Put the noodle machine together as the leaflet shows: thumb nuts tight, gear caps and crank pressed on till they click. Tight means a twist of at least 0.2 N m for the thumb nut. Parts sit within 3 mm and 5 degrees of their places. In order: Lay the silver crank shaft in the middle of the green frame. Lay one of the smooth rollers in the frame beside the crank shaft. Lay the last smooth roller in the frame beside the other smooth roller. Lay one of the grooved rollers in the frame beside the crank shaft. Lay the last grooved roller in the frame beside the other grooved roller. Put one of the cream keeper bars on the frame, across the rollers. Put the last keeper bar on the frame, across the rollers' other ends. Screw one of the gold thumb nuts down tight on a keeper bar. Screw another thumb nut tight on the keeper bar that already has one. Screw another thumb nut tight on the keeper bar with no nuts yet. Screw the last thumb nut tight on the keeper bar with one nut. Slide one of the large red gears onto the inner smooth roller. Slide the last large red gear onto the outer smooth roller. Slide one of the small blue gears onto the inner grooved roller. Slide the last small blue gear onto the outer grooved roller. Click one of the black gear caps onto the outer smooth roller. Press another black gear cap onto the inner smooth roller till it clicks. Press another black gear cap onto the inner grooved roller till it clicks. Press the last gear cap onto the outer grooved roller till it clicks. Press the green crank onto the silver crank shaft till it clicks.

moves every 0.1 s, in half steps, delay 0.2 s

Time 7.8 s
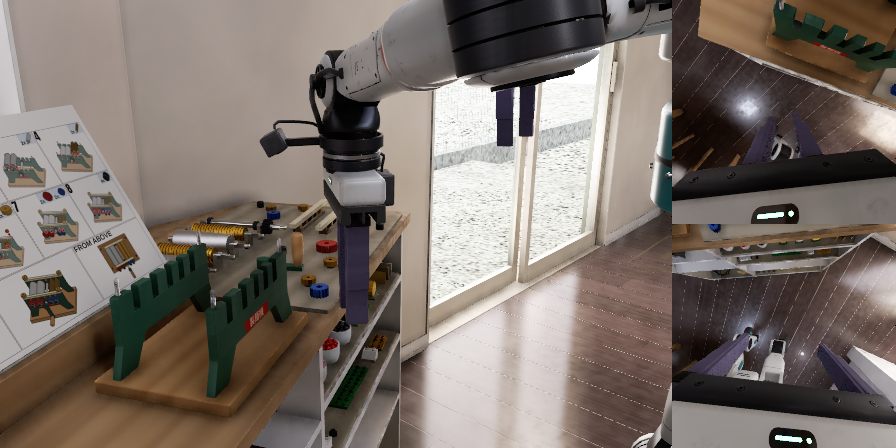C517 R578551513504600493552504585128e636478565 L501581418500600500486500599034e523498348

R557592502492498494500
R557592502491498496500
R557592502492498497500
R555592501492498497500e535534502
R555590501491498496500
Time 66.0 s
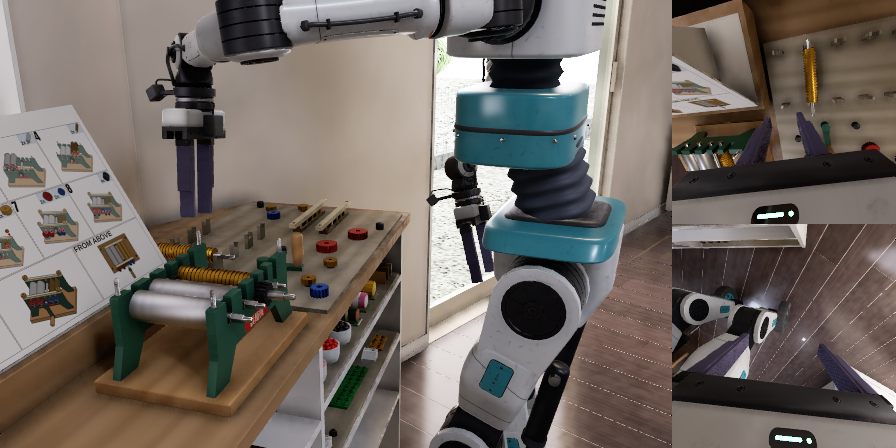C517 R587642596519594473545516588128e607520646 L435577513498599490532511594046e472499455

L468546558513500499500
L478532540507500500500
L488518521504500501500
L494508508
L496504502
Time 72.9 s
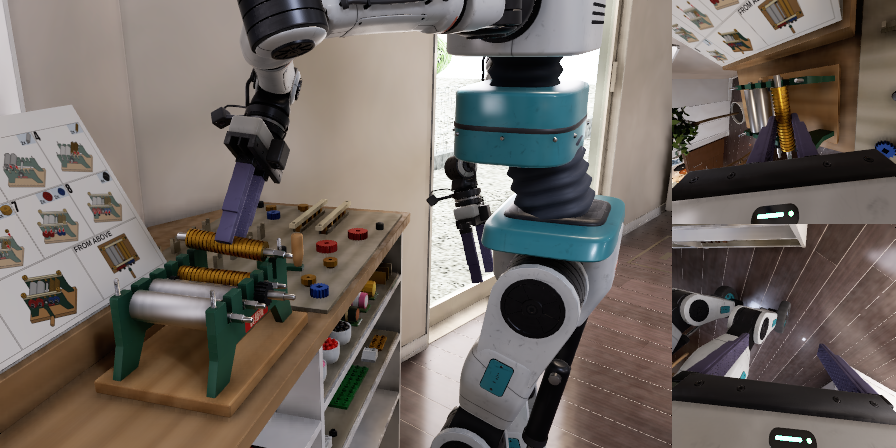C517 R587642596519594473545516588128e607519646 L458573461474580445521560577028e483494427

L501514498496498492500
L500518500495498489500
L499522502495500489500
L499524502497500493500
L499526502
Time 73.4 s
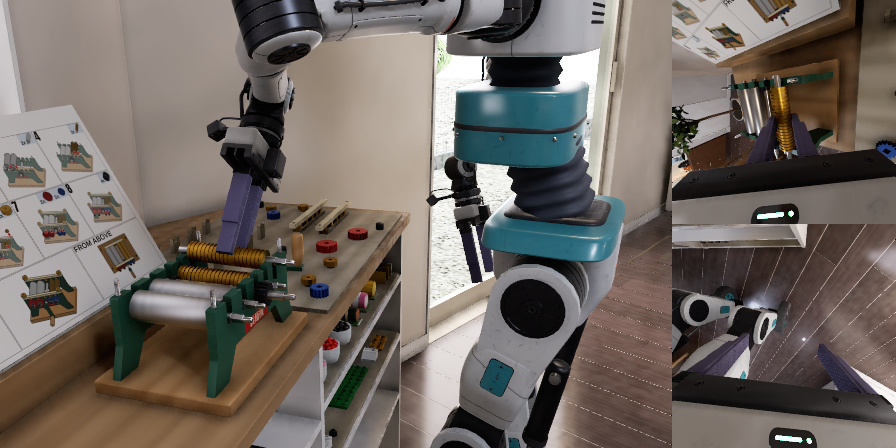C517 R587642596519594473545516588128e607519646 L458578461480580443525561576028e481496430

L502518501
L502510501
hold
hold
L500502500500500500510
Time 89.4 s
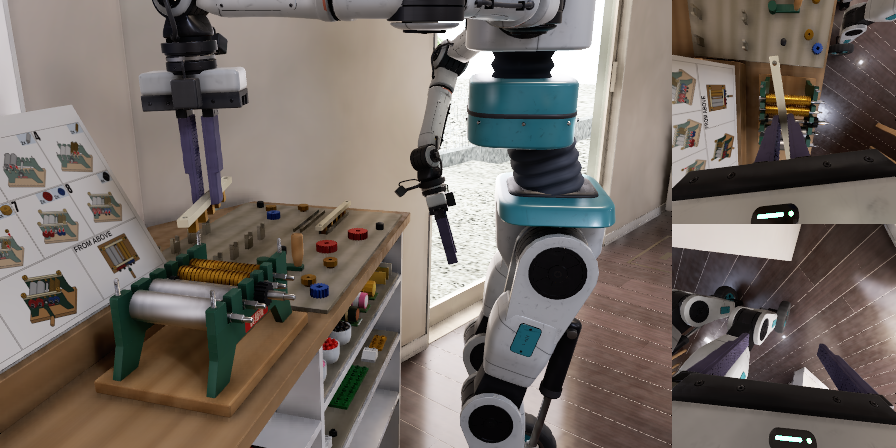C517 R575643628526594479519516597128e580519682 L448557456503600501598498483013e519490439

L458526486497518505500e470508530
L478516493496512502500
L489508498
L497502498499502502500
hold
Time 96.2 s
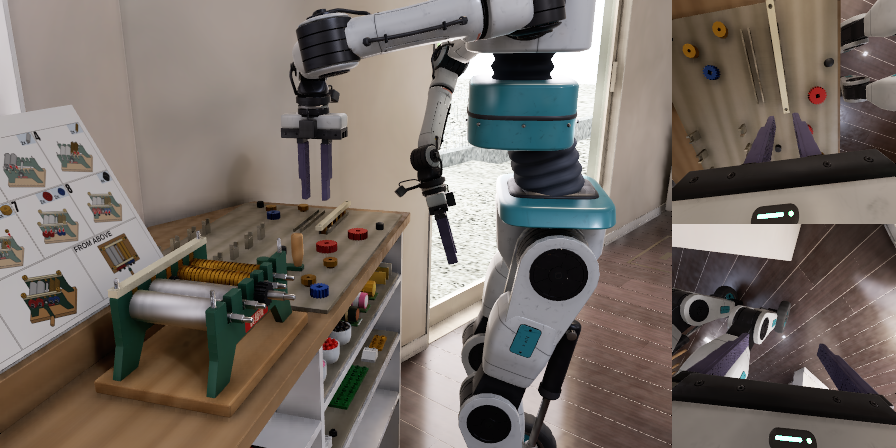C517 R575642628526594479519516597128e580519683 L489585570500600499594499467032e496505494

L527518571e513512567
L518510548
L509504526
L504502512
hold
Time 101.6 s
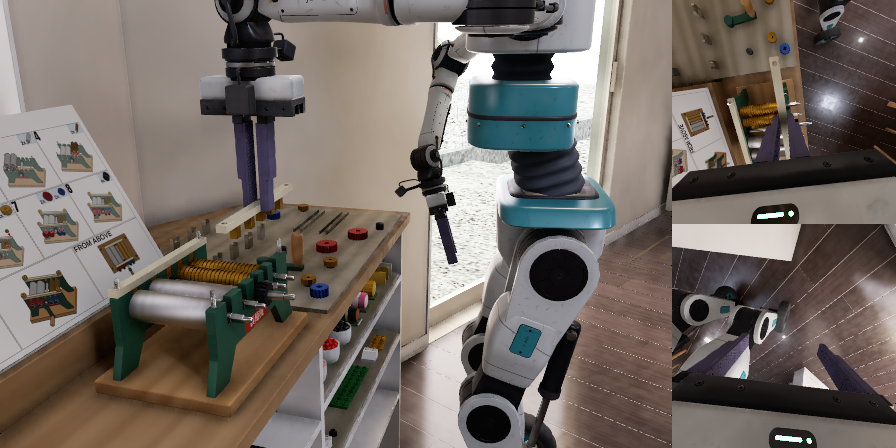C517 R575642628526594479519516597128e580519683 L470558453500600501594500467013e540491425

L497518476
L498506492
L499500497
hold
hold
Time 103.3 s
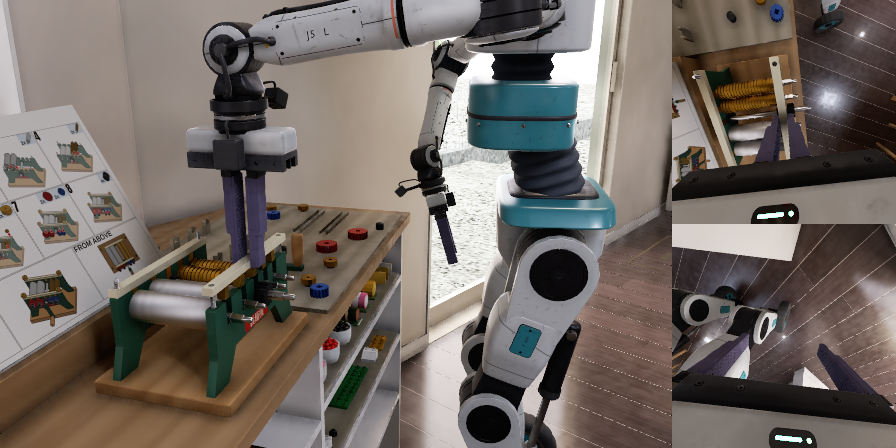C517 R575642628526594479519516597128e580519683 L468573441500600499594500467013e540493425

L500510500
L500506500
hold
hold
L500502500498500499511
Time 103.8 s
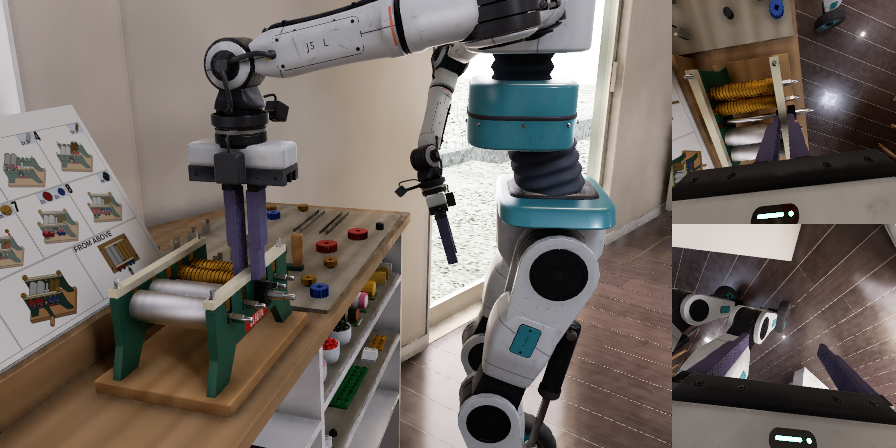C517 R575642628526594479519516597128e580519683 L468576441500600499594500467013e540493425

hold
L500500500499500502500
hold
hold
hold
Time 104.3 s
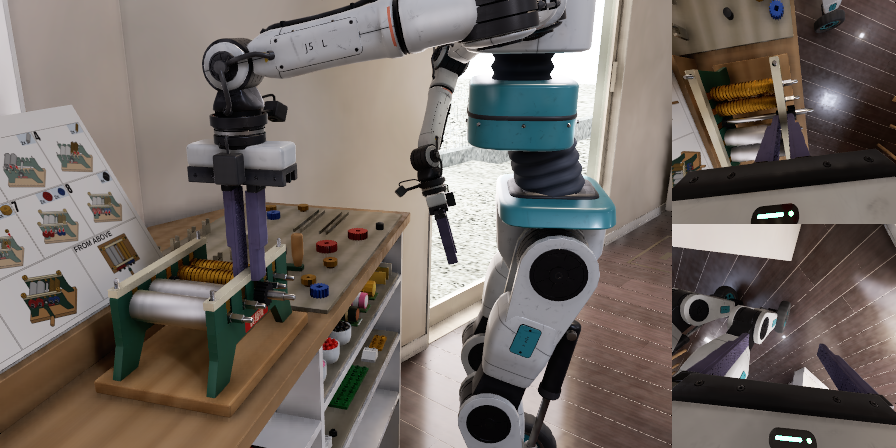C517 R575643628526594479519516597128e580519683 L468576441500600500594500467023e540494425

hold
hold
L500474500
L500448507500496500515
Re498500499 L497438537500484500500e493486503
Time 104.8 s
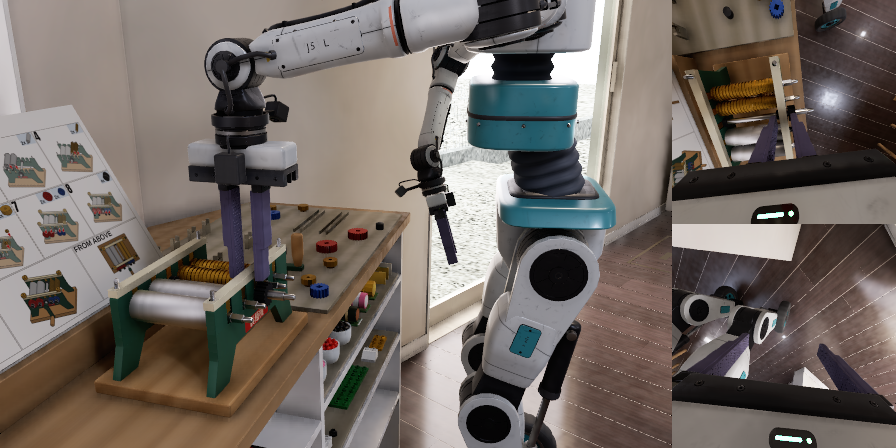C517 R575642628526594479519516597128e580519683 L468574441500600499594500467024e540493425

L493442570501472498500
L490458593501466498500
L492480601501464498500
L493494606503464499500
L492502608503464499500
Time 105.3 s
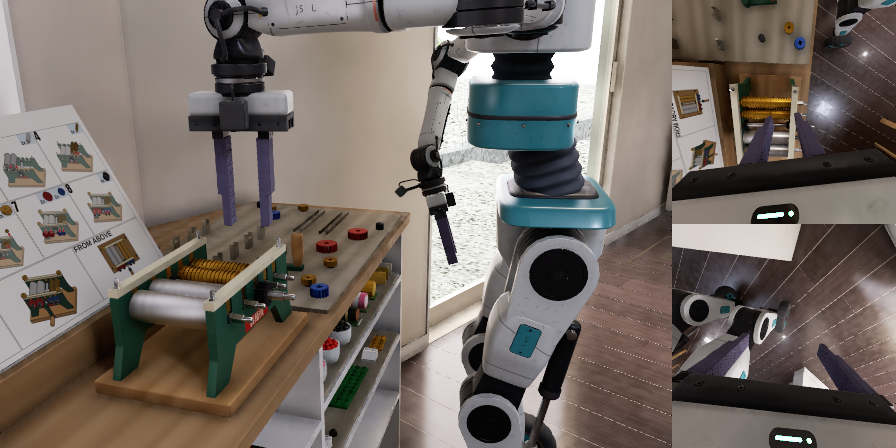C517 R575643628526594479519516597128e580519683 L467562457500600499599500488039e537491427

L492508608501466498500e445498535
L493514606501466498500
L493516606503464499500
L496520606503464499500
L496522606501464498500
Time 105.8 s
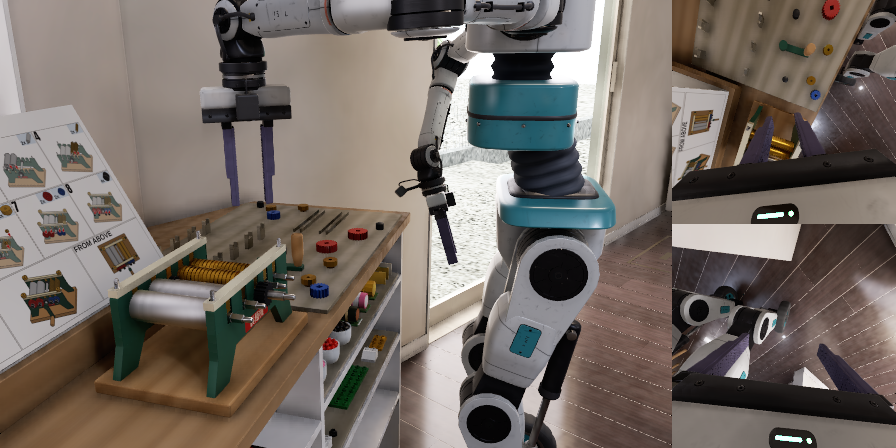C517 R575643628526594479519516597128e580519683 L465564487501600500598499522039e522491436

L496526606500464500500e446506562
L495526603500464500500
L497528601500464500500
L498532603502464501500
L498532603502464501500
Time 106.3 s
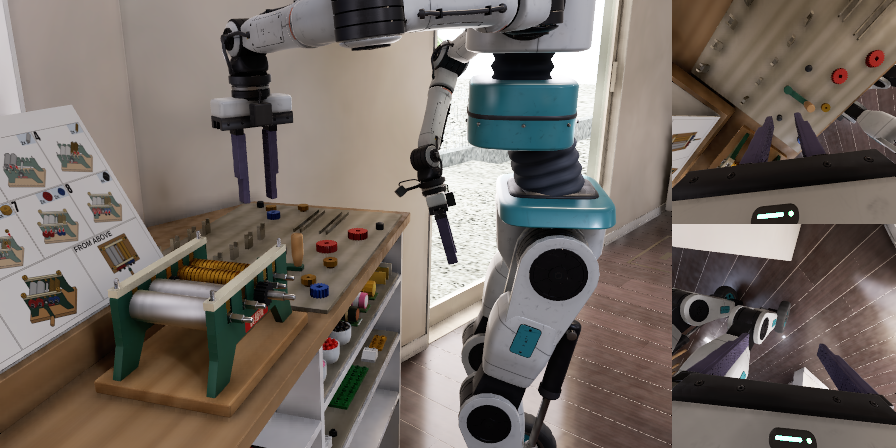C517 R575642628526594479519516597128e580519683 L464571519501600500583499556039e505495457

L497532601500464500500
L497534601499464502500e470518591
L498534603499462502500e478516589
L499532601501462503500e484520591
L499532601501464503500e492522594
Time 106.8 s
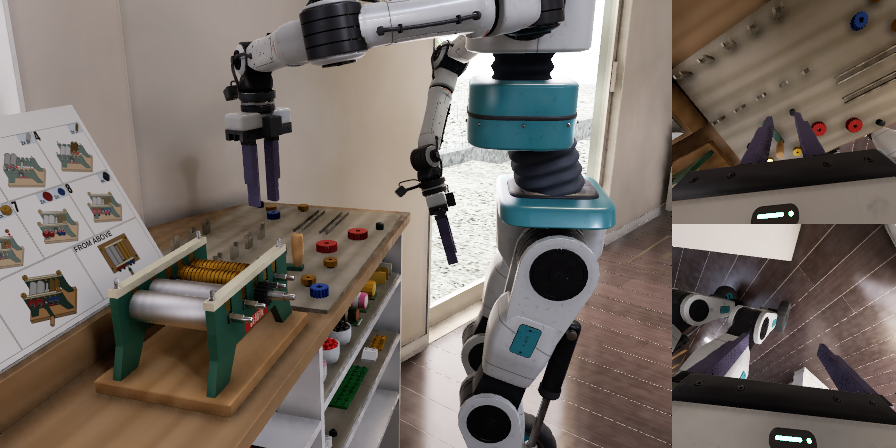C517 R575643628526594479519516597128e580519683 L463580545501600500561499579039e498500476

L499530598499468502500e500518597
L498524581500474500500
L497516558502480501500
L497506529
hold
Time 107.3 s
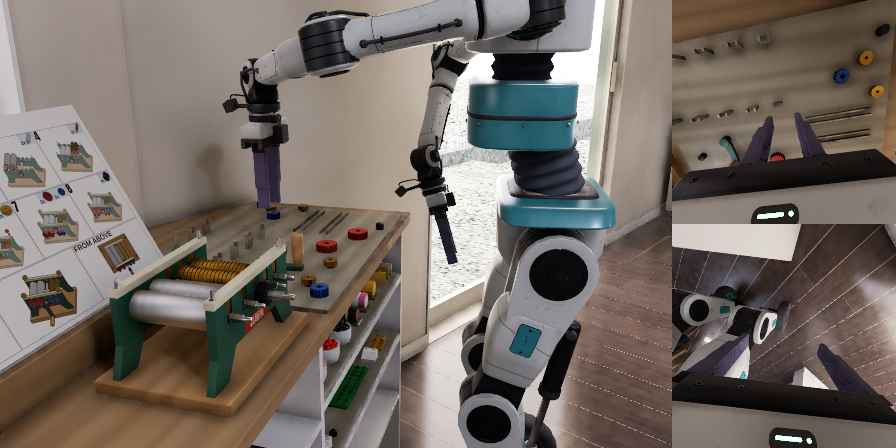C517 R575643628526594479519516597128e580519683 L463588571501600499533500595039e496506505

L500500500
hold
L500500500500500500500 B500500499
B500500491
B500500476
L501500503 B500500460
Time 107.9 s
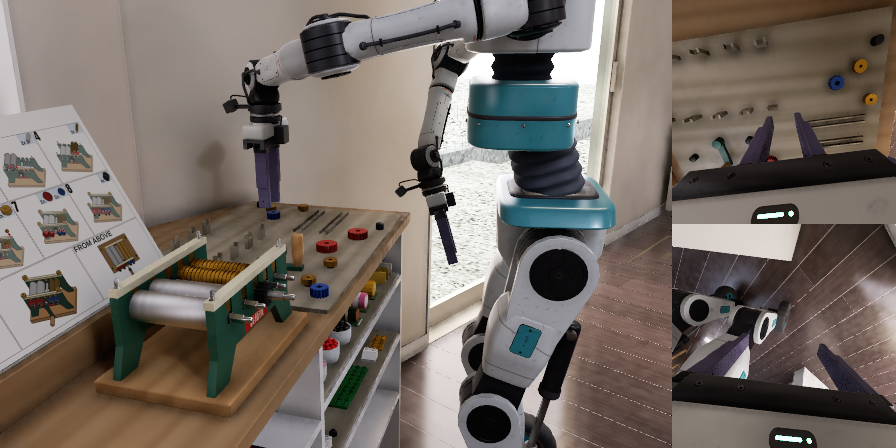C517 R575642628526594479519516597128e581519683 L463588572500600500532500595039e496506507

R502500501 B500500447
L501500503 B500500438
B500500434
L502500501 B500500435
B500500441
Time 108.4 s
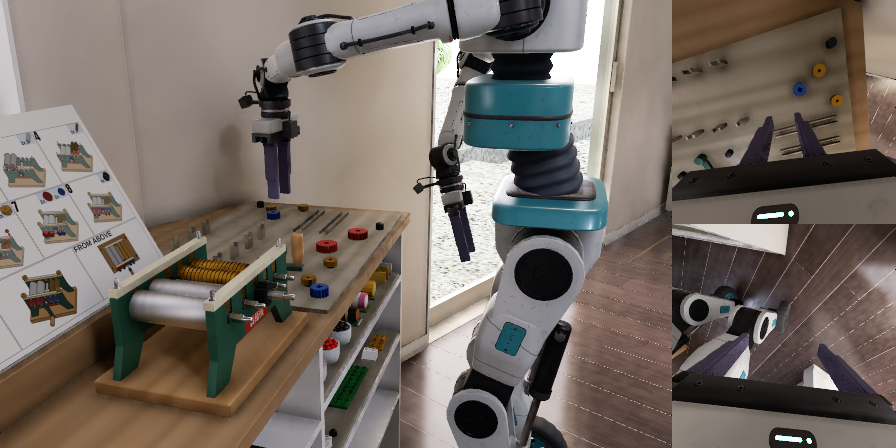C517 R590642631521594475537516592128e608519684 L469588597500600500549500587039e489506529

B500500451
L498500499 B500500465
B500500481
L497500498
L498500496
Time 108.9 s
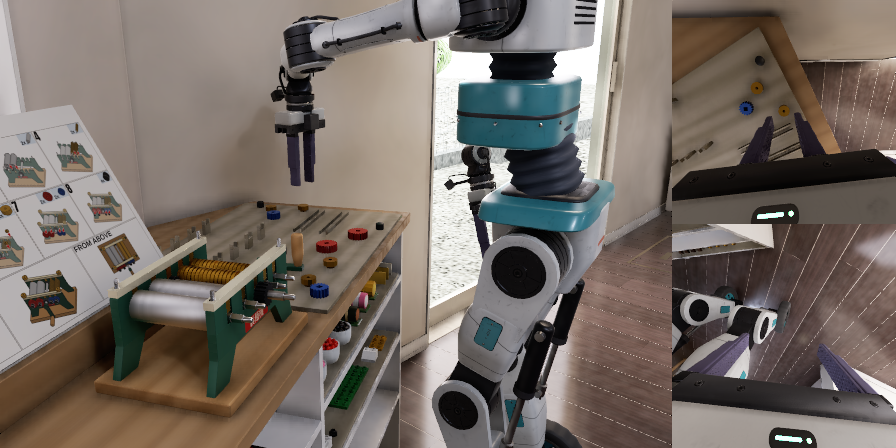C517 R604642632516594471552517583128e629519680 L480588620500600500564500577039e487506547

hold
hold
hold
hold
hold
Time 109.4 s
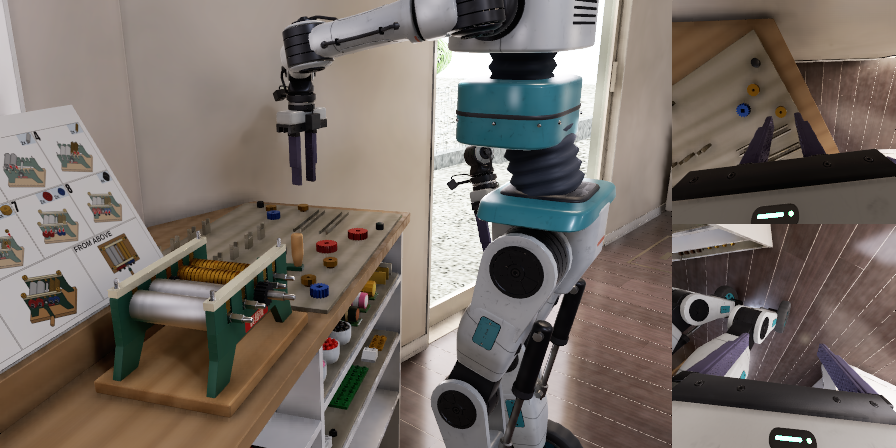C517 R605642631516594471553516583128e630519680 L480588620500600500565500576039e487506547

hold
L498520496
L496544492500498500500
L496562492
L496566495
L498554496
L498536499
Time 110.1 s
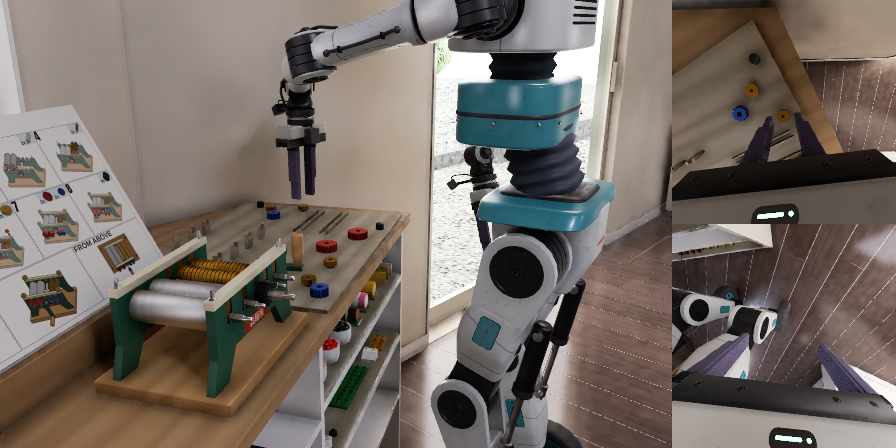C517 R605642631516594471553516583128e630519680 L479598619500600500564500577039e488511547

L500516500
L500504500
hold
L499500502500498500461
hold
hold
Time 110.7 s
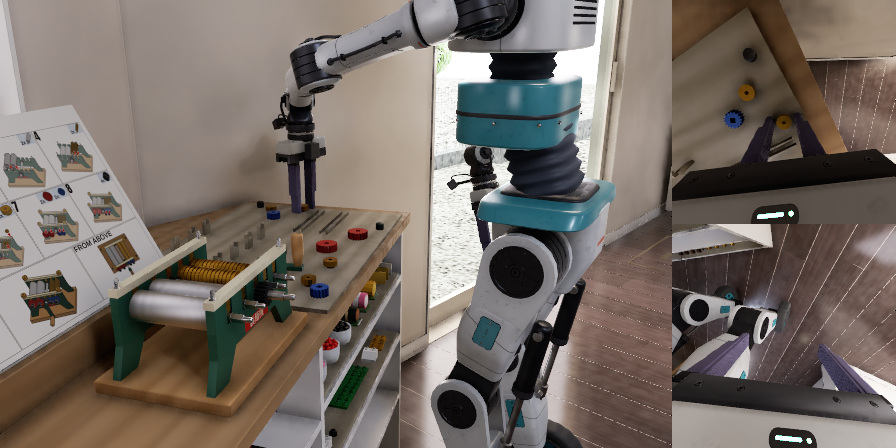C517 R605642631516594471553516583128e630519680 L479605619500600500564500577039e490515548

hold
hold
hold
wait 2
L500474500
L499446497500498500500
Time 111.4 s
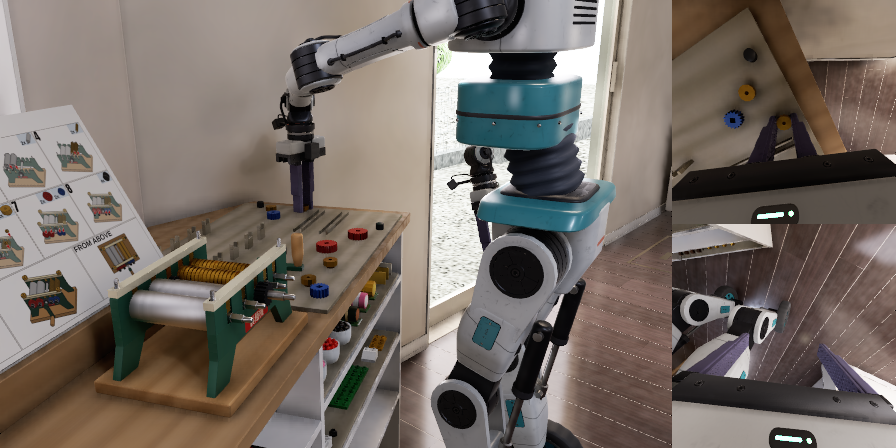C517 R605642631516594471553516583128e630519680 L479605619500600500563500577025e490515548

L496428488500484500500e474458478
L494426477500470500500
L489432459500466500500
L485442447499464497500
L480450436499464497500
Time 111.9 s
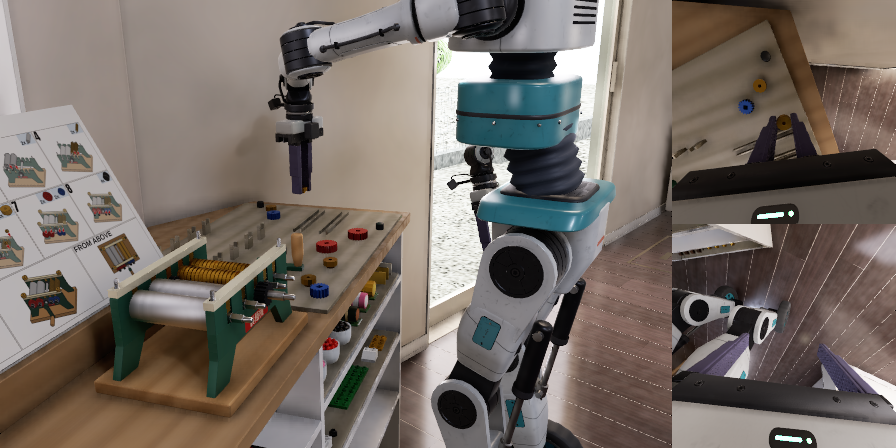C517 R605642631516594471553516583128e630519680 L478589615499600501551500586025e483506539

L479456428498464499500
L479464421498464499500e479478421
L476468418499464497500e483476421
L473472414499464497500
L476476411498464499500
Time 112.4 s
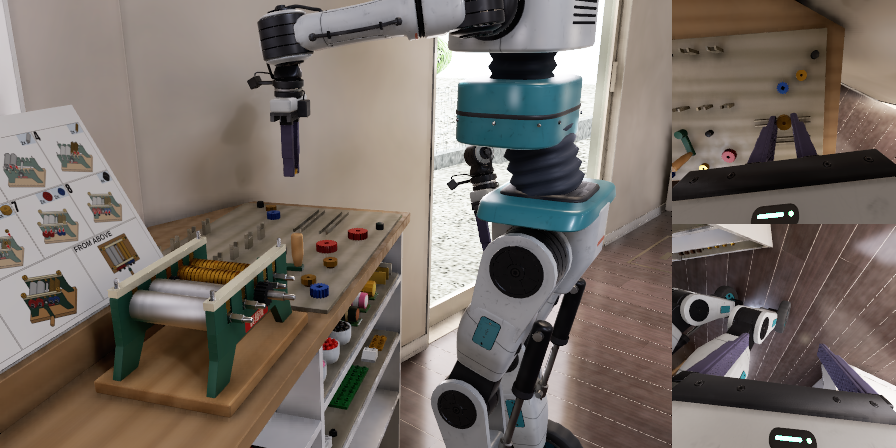C517 R605642631516594471553517583128e630519680 L473577598500600501522499598025e477501523

L474478410498464499500
L471480408498464499500
L470482405498464499500
L473482404500464500500
L474484403500464500500e523482416
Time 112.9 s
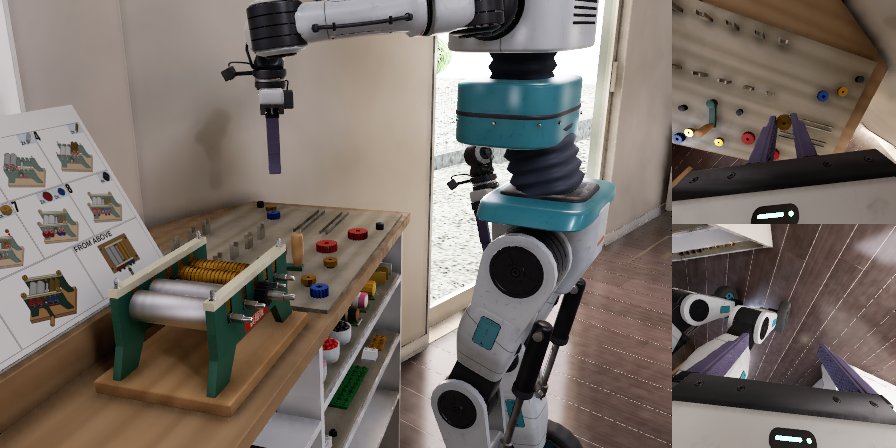C517 R605642631516594471553517583128e630519680 L465570574500600501487499599025e477498499

L472486402498464499500
L470488402498464499500
L470488402498464499500
L471490401498464499500
L471490401500464500500
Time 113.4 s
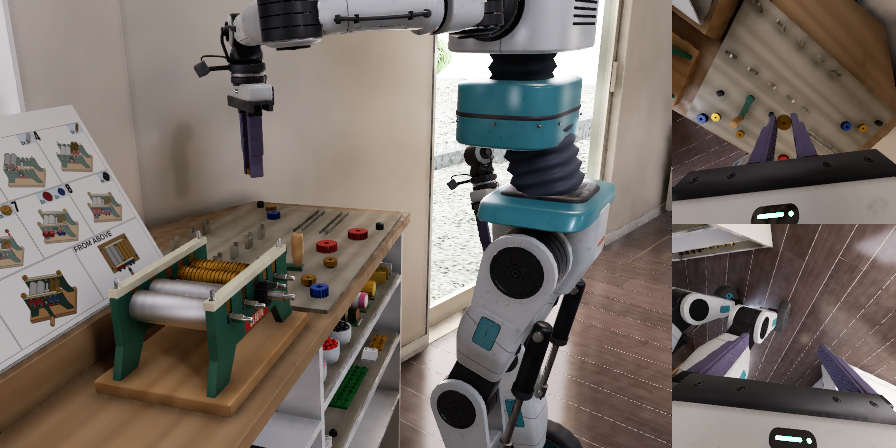C517 R605642631516594471553516583128e630519680 L456566544500600501450499587025e486494472

L471490401500464500500
L472492402498466499500
L472494402498464499500
L472494402498464499500
L472494402497464501500
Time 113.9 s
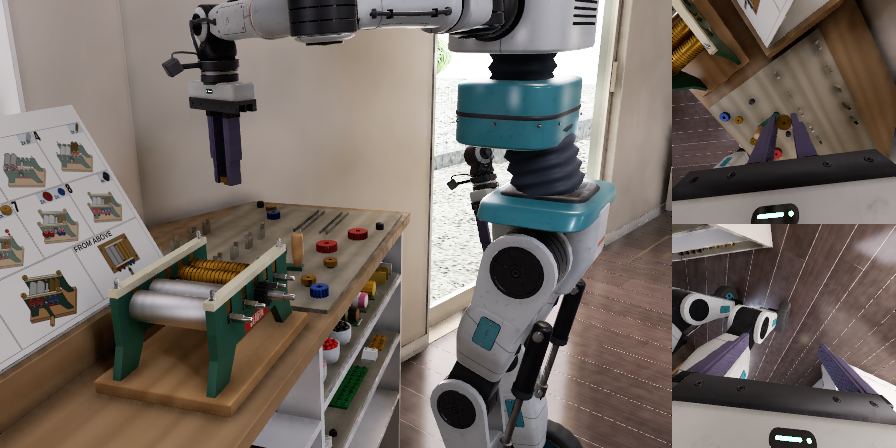C517 R605642631516594471553516583128e630519680 L449563519501600501426500568025e495493459

L472496402497464501500
L472496402499464502500
L474498403499464502500
L476498404500464500500
L475498406500464500500
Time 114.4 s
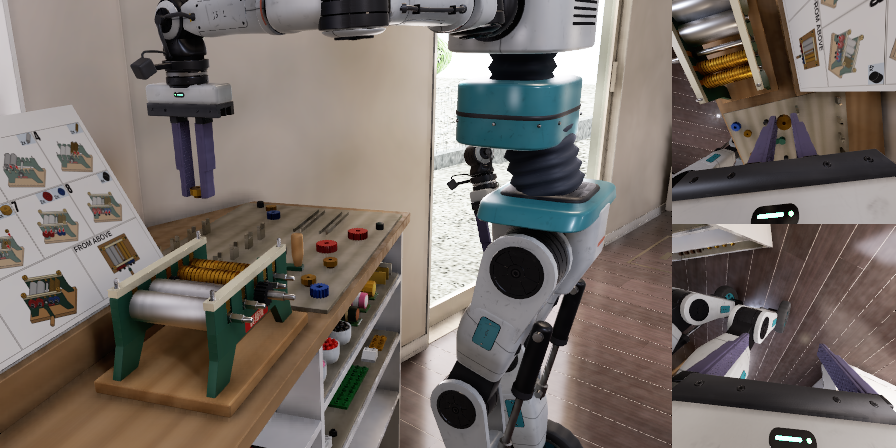C517 R605642631516594471553516583128e630519680 L441562489500600501406500535025e505491449

L477500405497464501500
L479502406497464501500
L479502406499464502500
L481504407499466502500
L482506408497466501500
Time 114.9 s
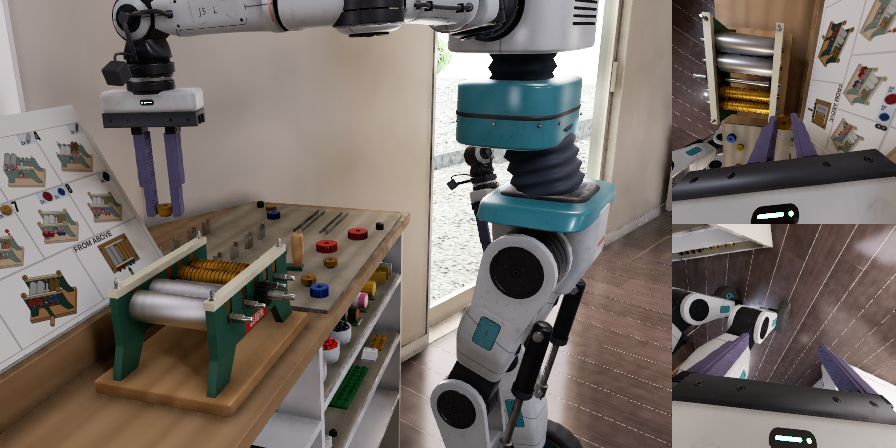C517 R605642631516594471553516583128e630519680 L434562463501600501400501500025e507490447

L482506408497464501500
L484508409497464501500
L489510413497466501500
L493510432496474502500
L496506456498482503500
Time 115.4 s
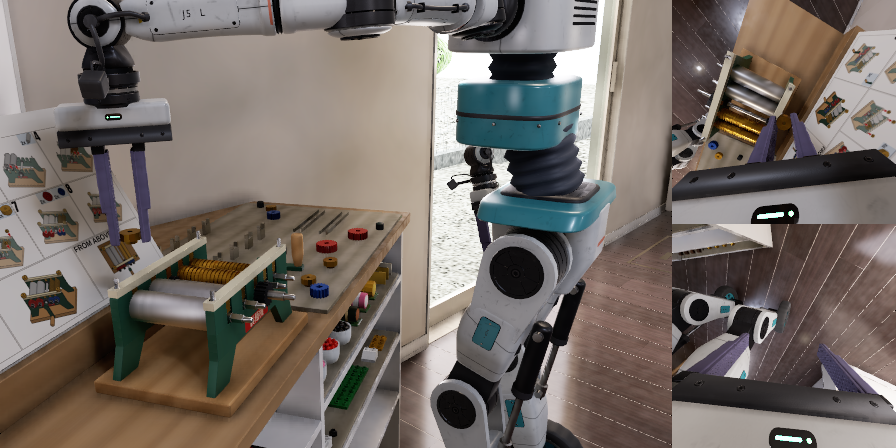C517 R605642631516594471553516583128e630519680 L430564437501600501406501467025e502492451

L497504476499490502500
L498502489
L498500496498498499500
hold
hold
